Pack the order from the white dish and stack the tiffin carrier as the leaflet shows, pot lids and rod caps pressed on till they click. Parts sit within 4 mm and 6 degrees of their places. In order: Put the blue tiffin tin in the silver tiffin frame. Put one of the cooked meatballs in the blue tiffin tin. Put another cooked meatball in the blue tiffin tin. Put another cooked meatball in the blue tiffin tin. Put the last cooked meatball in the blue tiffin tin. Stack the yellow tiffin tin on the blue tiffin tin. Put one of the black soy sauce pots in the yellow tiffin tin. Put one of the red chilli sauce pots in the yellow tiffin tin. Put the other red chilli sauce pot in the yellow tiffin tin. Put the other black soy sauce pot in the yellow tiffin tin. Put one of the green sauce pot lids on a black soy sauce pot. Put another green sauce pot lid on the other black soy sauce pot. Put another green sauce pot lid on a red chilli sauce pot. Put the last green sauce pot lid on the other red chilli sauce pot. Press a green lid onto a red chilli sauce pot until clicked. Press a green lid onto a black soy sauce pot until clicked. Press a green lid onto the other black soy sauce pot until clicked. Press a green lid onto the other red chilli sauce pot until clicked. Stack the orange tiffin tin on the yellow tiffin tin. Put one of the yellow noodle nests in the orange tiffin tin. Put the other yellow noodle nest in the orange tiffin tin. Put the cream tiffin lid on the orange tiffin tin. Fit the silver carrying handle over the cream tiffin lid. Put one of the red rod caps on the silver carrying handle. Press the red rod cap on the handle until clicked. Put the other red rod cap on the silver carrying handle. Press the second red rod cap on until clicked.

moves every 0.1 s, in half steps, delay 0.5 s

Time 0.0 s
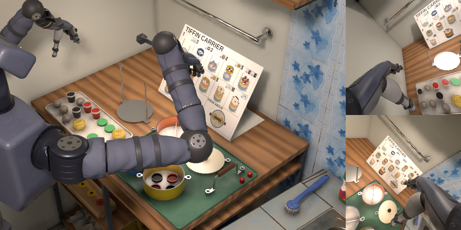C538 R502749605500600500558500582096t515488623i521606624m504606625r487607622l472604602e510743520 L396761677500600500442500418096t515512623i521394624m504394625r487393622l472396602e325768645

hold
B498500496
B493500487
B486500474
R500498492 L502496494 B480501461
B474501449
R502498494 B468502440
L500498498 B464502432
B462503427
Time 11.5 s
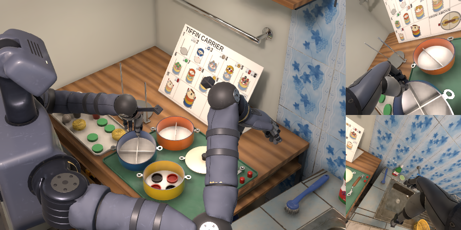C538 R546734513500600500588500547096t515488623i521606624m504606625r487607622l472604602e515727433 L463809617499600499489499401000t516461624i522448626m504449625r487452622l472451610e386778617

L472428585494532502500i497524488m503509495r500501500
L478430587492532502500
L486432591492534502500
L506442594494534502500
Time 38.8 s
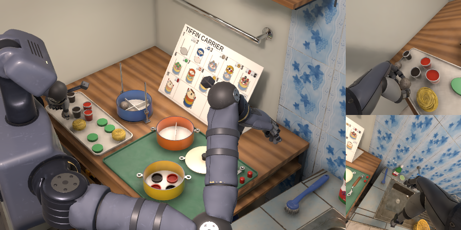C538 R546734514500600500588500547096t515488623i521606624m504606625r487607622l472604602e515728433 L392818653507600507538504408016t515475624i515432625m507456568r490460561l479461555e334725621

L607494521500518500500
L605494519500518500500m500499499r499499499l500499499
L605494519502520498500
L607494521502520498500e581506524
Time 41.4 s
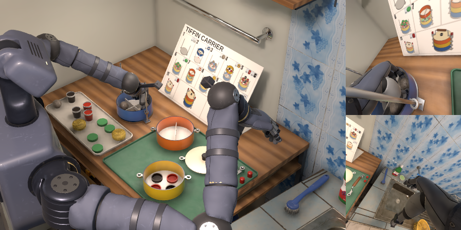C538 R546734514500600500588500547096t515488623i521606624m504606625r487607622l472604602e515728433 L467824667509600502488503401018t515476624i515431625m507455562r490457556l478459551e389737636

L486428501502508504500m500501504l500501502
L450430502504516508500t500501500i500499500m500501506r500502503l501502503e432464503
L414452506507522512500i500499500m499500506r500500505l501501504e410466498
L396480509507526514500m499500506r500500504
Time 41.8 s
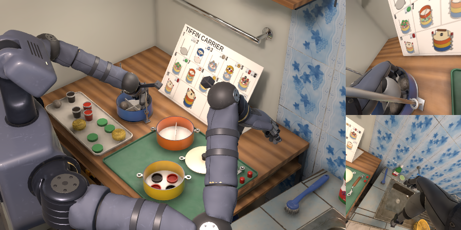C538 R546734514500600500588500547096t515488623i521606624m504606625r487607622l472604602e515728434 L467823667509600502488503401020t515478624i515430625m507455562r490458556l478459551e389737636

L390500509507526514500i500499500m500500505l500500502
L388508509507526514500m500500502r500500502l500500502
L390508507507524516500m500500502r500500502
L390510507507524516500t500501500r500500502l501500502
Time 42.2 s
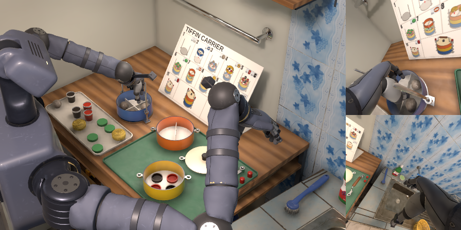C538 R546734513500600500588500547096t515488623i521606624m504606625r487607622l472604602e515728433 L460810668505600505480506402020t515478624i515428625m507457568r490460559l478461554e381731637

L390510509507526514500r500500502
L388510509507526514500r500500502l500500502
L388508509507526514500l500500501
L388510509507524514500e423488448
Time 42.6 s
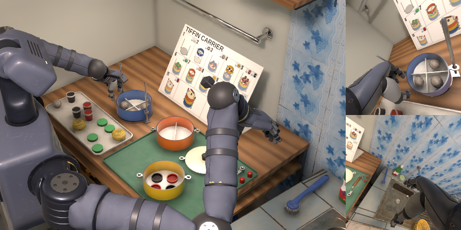C538 R546734514500600500588500547096t515488623i521606624m504606625r487607622l472604602e515728433 L436810671496599510461508408021t515478624i515427625m506457573r490460563l478461557e358728634

L390510507507524512500
L394510507507524512500
L400512509507522512500
L420516506504518510500
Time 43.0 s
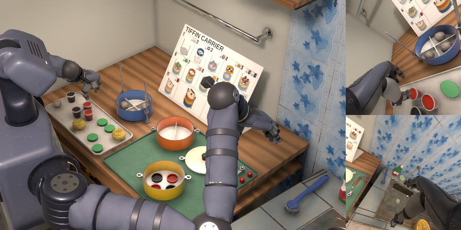C538 R546734514500600500588500547096t515488623i521606624m504606625r487607622l472604602e515728433 L412812673488598517443507418022t515479624i515427625m506457574r490460566l479461559e339726625

L442518505504514508500
L472512501
L492502500500502502500
hold
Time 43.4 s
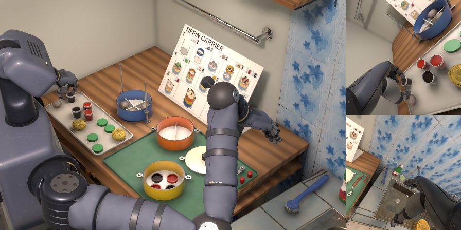C538 R546734513500600500588500547096t515488623i521606624m504606625r487607622l472604602e515728433 L388814675483595525429505430022t515479624i515427625m506457574r490460566l479461559e325722614

L502500500
L502506500t500504500i499497500
L502524502
L500540502i500497500
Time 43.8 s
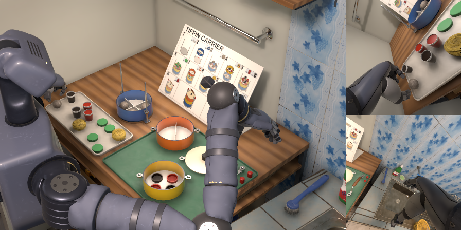C538 R546734514500600500588500547096t515488623i521606624m504606625r487607622l472604602e515728433 L378817676481594529423504436022t515479624i515427625m506457574r490460566l479461559e321720609

L500542502
L500532500
L500516498
L500504498
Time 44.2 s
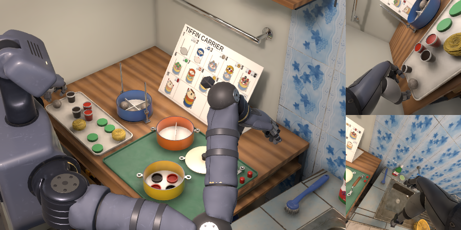C538 R546734513500600500588500547096t515488623i521606624m504606625r487607622l472604602e515728433 L378818676480594528423503436025t515481624i515426625m506457574r490460566l479461559e321720610

hold
hold
Lt500495500i500505500
hold
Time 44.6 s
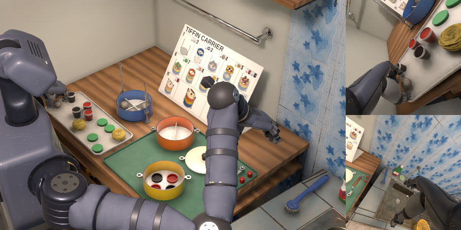C538 R546734514500600500588500547096t515488623i521606624m504606625r487607622l472604602e515728433 L378826676480594528423503436028t515483624i515423625m506457574r490460566l479461559e323725612

Li500504500
Lt500497500i500504500
Lt500497500i500504500
Li500504500
Lt501500500i500501500
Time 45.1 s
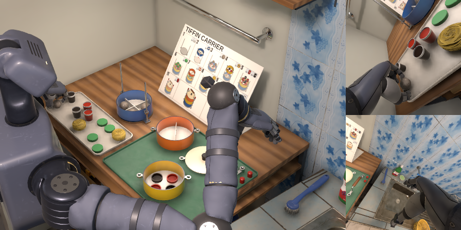C538 R546734514500600500588500547096t515488623i521606624m504606625r487607622l472604602e515728433 L378826676480594528423503436024t515480624i515426625m506457574r490460566l479461559e323726612

Lt500496500i500505499m500500499r500500499l500500499
Lt501491499i501509498m500500497r500500497l501500497
Lt501489498i501511498
L500490500t501488497i501512497m500500497r500500497l501499497
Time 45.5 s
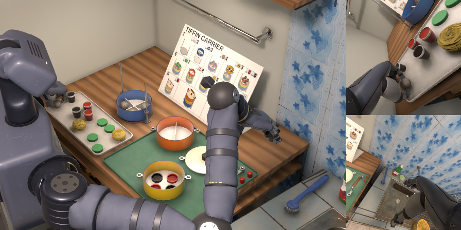C538 R546734514500600500588500547096t515488623i521606624m504606625r487607622l472604602e515728433 L378826676480594528423503436019t515477624i515430625m506457574r490460566l479461559e323726612

L502460500500502500500m500500497r500500497
L516438497500506500500m500500497r500500497l500500498
L554444493500520500500m500500497r500500497l500500498
L590462492500532500500
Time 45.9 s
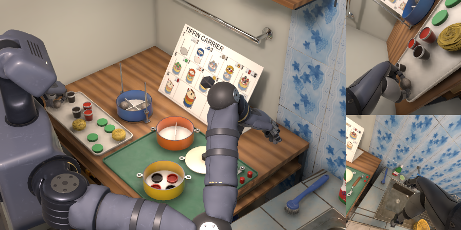C538 R546734514500600500588500547096t515488623i521606624m504606625r487607622l472604602e515728433 L378826676480594528423503436017t515476624i515431625m506457572r490460564l479461557e323726612

L608478491498536500500m500500497r500499497l500499498
L610484491498536500500
L608484491500536500500m500500497l500499498
L608484491500536500500m500499498r500499499e546514536
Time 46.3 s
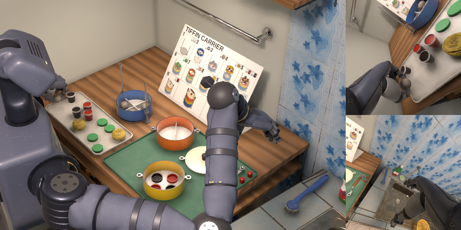C538 R546734514500600500588500547096t515488623i521606624m504606625r487607622l472604602e515728433 L381817676481594529421503439016t515476624i515432625m506457569r490460561l479460555e322720611

L608484489500536500500
L610484491500538498500
L608486495500538498500m500499499r499499499l500499500
L608486499502536500500
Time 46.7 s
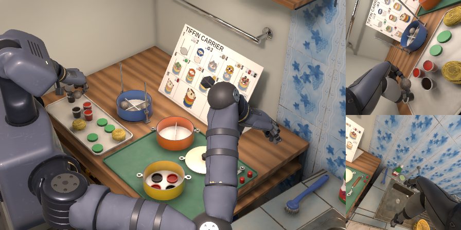C538 R546734514500600500588500547096t515488623i521606624m504606625r487607622l472604602e515728433 L404812674489594532408503462016t515475624i515432625m506457565r490459558l479459552e331716618

L606488507502536500500
L603494519500532500500
L592512536500520498500
L570536541
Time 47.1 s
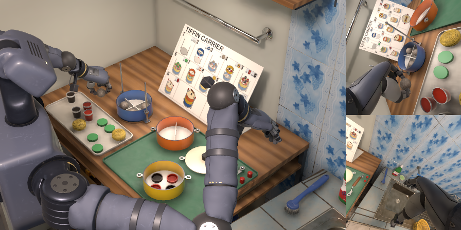C538 R546734513500600500588500547096t515488623i521606624m504606625r487607622l472604602e515728433 L427809672499594534401503488016t515475624i515432625m506456563r490458557l478459551e341721626

L537560528
L511570512
L498562502
L496542498
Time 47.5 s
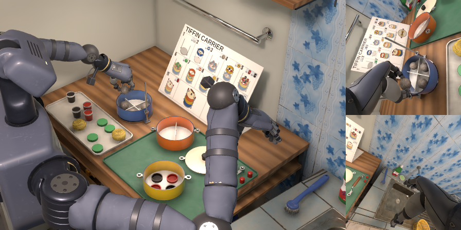C538 R546734513500600500588500547096t515488623i521606624m504606625r487607622l472604602e515728433 L450807674507594533401503512017t515475624i515432625m506455563r490458556l478458551e354732632

L498520498
hold
L500500500
hold
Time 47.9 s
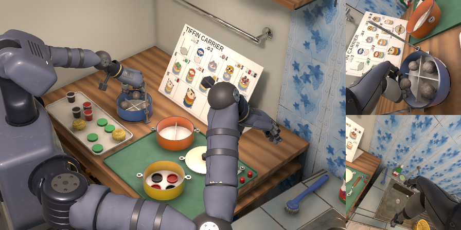C538 R546734514500600500588500547096t515488623i521606624m504606625r487607622l472604602e515728433 L458820679508594533401503514017t515475624i515432625m506455563r490458556l478458551e366743634

Lt500492499i501507499
Lt500498500i500502500
Lt500501500i500499500
Lt500502500i500498500
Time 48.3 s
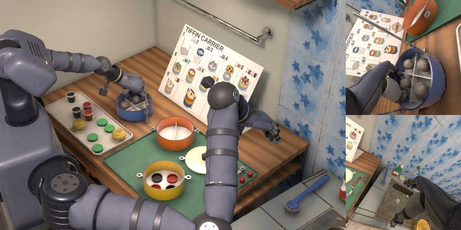C538 R546734514500600500588500547096t515488623i521606624m504606625r487607622l472604602e515728433 L457824679508594533401504513017t515476624i515432625m506455563r490458556l478458551e368746633

Lt500502500
hold
hold
hold
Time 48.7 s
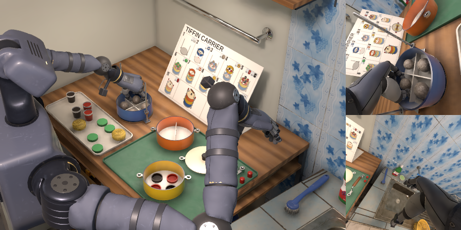C538 R546734514500600500588500547096t515488623i521606624m504606625r487607622l472604602e515728433 L457824679508594533401504513019t514477624i515431625m506455563r490458556l478458551e368746633

L500490500t501500500
L500458498500496500500e488470505
L494432492498490500500i500499500m500501503r500501502l500501501
L479434471496480498500i500498500m500501506r500501504l501502505
L468454455494474496500m500500506l500501503
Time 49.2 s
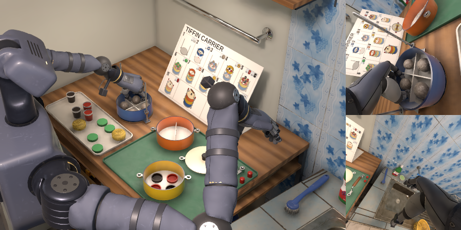C538 R546734514500600500588500547096t515488623i521606624m504606625r487607622l472604602e515728433 L457824679508594533401504513021t514478624i515430625m506455563r490458556l478458551e368746633

L478476467496482496500t500501500m500500506r500501506l501502503
L493494488m500500502l501502503
L500502500498498500500m500500502r500501504
Lm500500502r500500502
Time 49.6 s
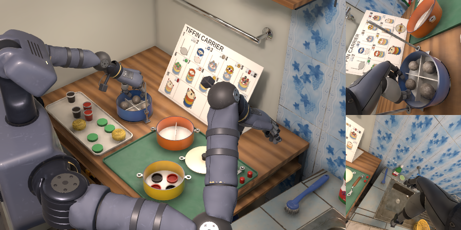C538 R546734514500600500588500547096t515488623i521606624m504606625r487607622l472604602e515728433 L457816679507594533401504510021t515478624i515429625m506455563r490458557l478458551e365740634

Lr500500502l500500502
Lm500500502
L500500498m500500502
Lt500501500i500498500m500500502
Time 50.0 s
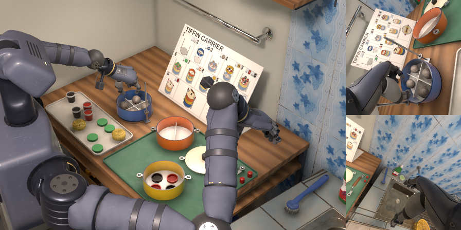C538 R546734513500600500588500547096t515488623i521606624m504606625r487607622l472604602e515728433 L452810672505595532400506498022t515479624i515427625m506456571r490460563l479461556e358734633

Lt500509502i501489502m499502512r500500504l501500502
Lt500520501i501478501m498488534r499497528l502504514
Lt500527499i503477499m497457547r498469552l499488540
Lt500523497i504483498m498446535r496445547l493455545
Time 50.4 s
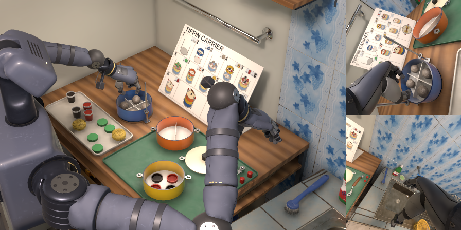C538 R546734513500600500588500547096t515488623i521606624m504606625r487607622l472604602e515728433 L452810673504595531400506497022t515479624i515427625m506456573r490460566l479462559e358734633

Li505488498m500457514r499446524l491434524
Lm501476501r500464503l495453502
Lm500488500r501483498l499477493
Lm500494500r500492498l500492496
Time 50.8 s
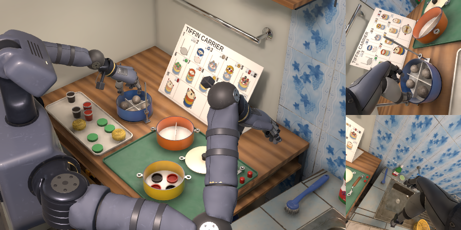C538 R546734514500600500588500547096t515488623i521606624m504606625r487607622l472604602e515728433 L452810672504595531400506497038t515489626i515414627m505457590r489461576l480464564e358734633

Ll500496498
L496498494500498500500t500490502i500505501m500505500r500504500l500503501
L481492471498484498500t500483502i500512501m500512500r500512500l501509505
L469486445494472496500t500485501m500511500r500511500l500507503
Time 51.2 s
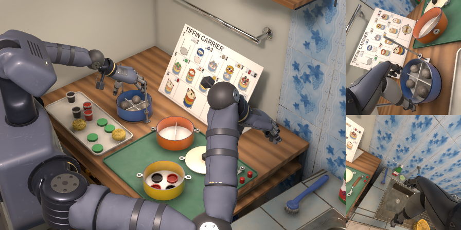C538 R546734514500600500588500547096t515488623i521606624m504606625r487607622l472604602e515728433 L452810672504595531400506497096t515511623i521396625m504400625r487401624l472404606e358734633

L477488427492466496500t500490500i500507499m500511500r500511500l500504502
L494494418492464496500t500491500i500507499m500512500r500511500l500508503
L514500417494464494500t500489500i500509500m500512500r500511500l501516503
L530500418494464494500t500489500i500510500m500512500r500511500l501517502
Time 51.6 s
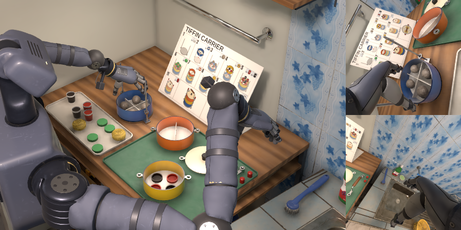C538 R546734514500600500588500547096t515488623i521606624m504606625r487607622l472604602e515728433 L452810672504595531400506497096t515509624i521398625m504395626r488395622l472398603e357734633

L540500422492462494500t500491500i500511500m500512500r500512500l500512500
L544498422492462494500t500491500i500511500m500513500r500512500l500510500
L546500422492462494500t500490500i500513500m500513500r500512500l500511500
L546500424494464496500t500489500i500513500m500508500r500511500l500510500e578558506
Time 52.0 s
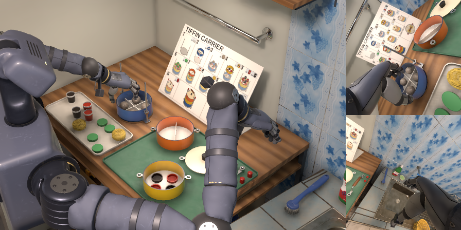C538 R546734513500600500588500547096t515488623i521606624m504606625r487607622l472604602e515728433 L447808658500596527404507474066t515492625i521411626m504411626r488411622l472406607e351730631

L546500424494464496500t500495499i500507499m500506499r500506500l500505500e586556502
L546500424492464496500m500501499r500504499l500502500
L546500424492464496500t500495498i500503499m500503499
L544500424494462496500t500498500i500502500m500501500r500501500
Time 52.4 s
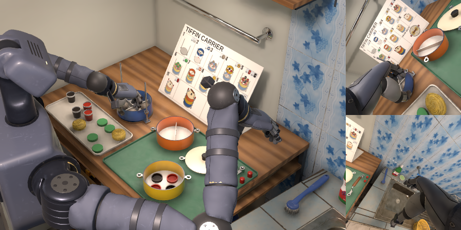C538 R546734514500600500588500547096t515488623i521606624m504606625r487607622l472604602e515728433 L455808640498598521415509448038t515479625i521425626m504428626r488426622l472426609e359738633

L545500426494462496500t500499500i500501500m500500501
L546500424494464496500t501496499i500502500m500501500e600552461
L546500424494464496500t501500500i500499500m500501500e600544455
L544502424492464496500t500496499i500502499e596542445
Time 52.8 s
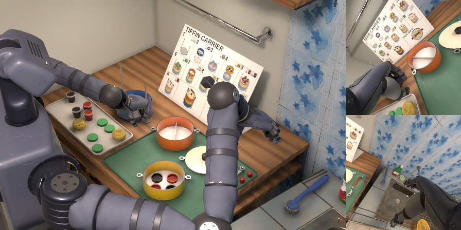C538 R546734514500600500588500547096t515488623i521606624m504606625r487607622l472604602e515728433 L465808623497599515433509427019t515471624i521437625m504437625r488436622l472435610e377751633

L544506424492464496500t500502501i500499500e598506457
L543512426492466494500t500498500i500502500m500501500e605460473
L535518442496468496500t500494498i500504499m500502499e585458478
L524524459496474496500t500502501i500499501m500499500e557486471
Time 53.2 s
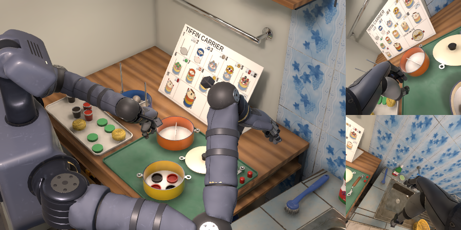C538 R546734514500600500588500547096t515488623i521606624m504606625r487607622l472604602e515728433 L474808607497600509456506411014t515467624i521439625m504438625r488437622l472435610e398763626

L513518477496486498500i500497501e525500483
Lm500499501
hold
L498500500500500500500
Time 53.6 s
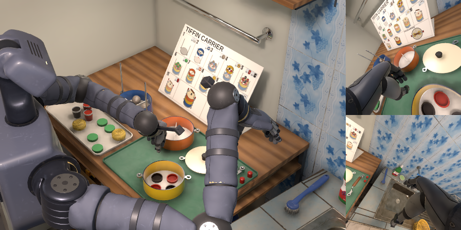C538 R546734513500600500588500547096t515488623i521606624m504606625r487607622l472604602e515728433 L484809590499600502481502402012t515466624i521439625m504439625r488437622l472435610e419764617

hold
L500504500
L502518500e502494502
L502534502e504492502
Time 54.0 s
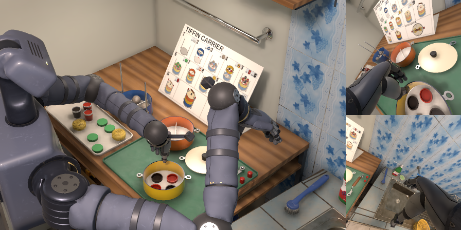C538 R546734513500600500588500547096t515488623i521606624m504606625r487607622l472604602e515728433 L488813585500600500493500400014t515468624i521438625m504438625r488437622l472435610e427762613

L502536502e502498500
L500530502e498506498
L500516500e498506498
Le498502500
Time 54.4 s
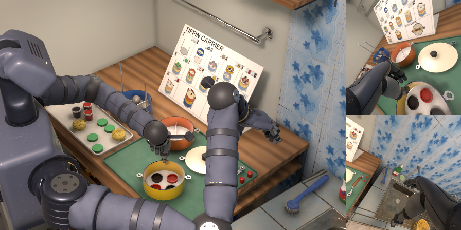C538 R546734513500600500588500547096t515488623i521606624m504606625r487607622l472604602e515728433 L487813585500600500493500400015t515468625i521438625m504438626r488437622l472435610e427763613

hold
hold
Lt500495500i500504500m500505500r500505500l500505500
Lt500494500i500505500m500506500l500506500
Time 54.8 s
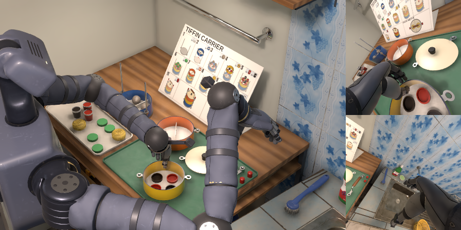C538 R546734514500600500588500547096t515488623i521606624m504606625r487607622l472604602e515728433 L488820585500600500493500400015t515468625i521438625m504438626r488437622l472435610e428762613

Lt500494500i500505500m500506500r500506500l500506500
Lt500495500i500506500m500506500r500506500l500506500
Lt500495500i500505500m500506500r500506500l500506500
Li500505500m500502500r500505500
Lt501485494i499507497m500504497r500505500l501504499
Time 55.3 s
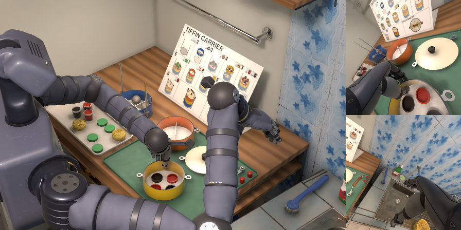C538 R546734514500600500588500547096t515488623i521606624m504606625r487607622l472604602e515728433 L488821585500600500493500400010t515466625i521440626m504441626r488440622l472438610e427763613

Lt503470484i499515492m501508494
L500496498t506461476i498520488m501512493l500502500
L500468500t505464478r501506497e506480508
L498438504498500498500i497522489m501513493r501508496l500501500e509448524
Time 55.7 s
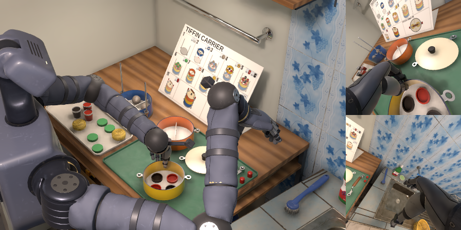C538 R546734514500600500588500547096t515488623i521606624m504606625r487607622l472604602e515728433 L488821585500600500493500400000t515461625i521446626m504447627r488447622l472446610e427762613

L485426531498508500500e492416548
L469430558496518502500t504464478r501502499e461400566
L458440578494522504500t504463478r500497501e427414572
L454448586494524502500e407436562
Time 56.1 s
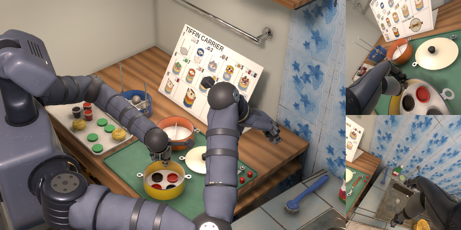C538 R546734514500600500588500547096t515488623i521606624m504606625r487607622l472604602e515728433 L488820585500600500493500400000t516457623i523446625m504447625r487450622l472449609e427763613

L452452588494524502500m496513493r500501500e394452553
L454452588494524502500r501503499e388456543
L454454588494522504500e389466531
L456454588494522502500m502509496e387474521
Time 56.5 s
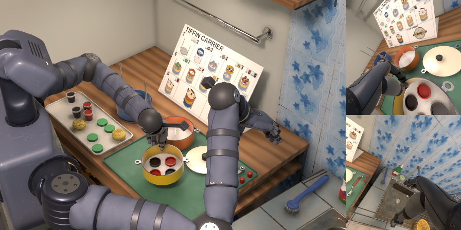C538 R546734513500600500588500547096t515488623i521606624m504606625r487607622l472604602e515728433 L484805593500600499485499401000t517458624i521447625m509447625r488455620l472450609e425747622

L454456588496524502500e389472513
L454454588496524502500
L454454588494524502500
L454454588494524502500
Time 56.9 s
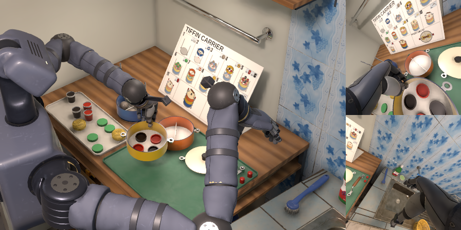C538 R546734514500600500588500547096t515488623i521606624m504606625r487607622l472604602e515728433 L474795612497600495468494406000t516458624i520446625m502450624r488455620l472450609e403735634

L454454588496524502500
L456454590496524502500
L466456592496524502500
L480460595496524502500
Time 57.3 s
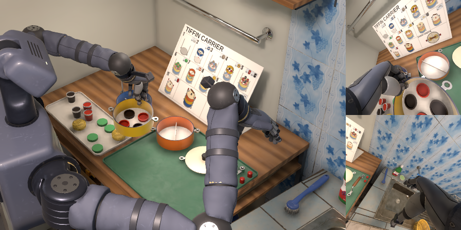C538 R546734514500600500588500547096t515488623i521606624m504606625r487607622l472604602e515728434 L464786631494600493452491413000t516458624i520446625m503449625r489455620l472450609e380729637

L507466596496524502500
L532476593496524504500
L558488579496522504500e581494516
L569498563496520502500e591494514
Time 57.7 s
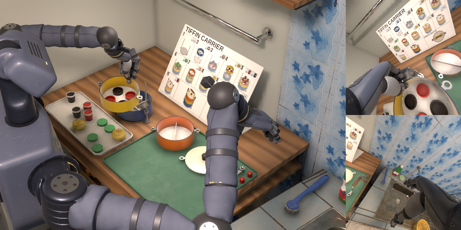C538 R546734514500600500588500547096t515488623i521606624m504606625r487607622l472604602e515728434 L455776650491599491437487423000t516458624i520446625m503449625r489455620l472450609e363726635

L560506545498518502500t504464478i499523488m502509495e580498508
L544512532500514502500e564504503
L523510517e536504500
L506504504500502500500e512500501
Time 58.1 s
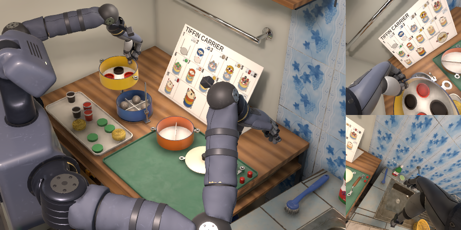C538 R546734514500600500588500547096t515488623i521606624m504606625r487607622l472604602e515728434 L458770670487599489425483436000t516458624i520446625m503449625r489455620l472450609e367725636

hold
hold
hold
hold
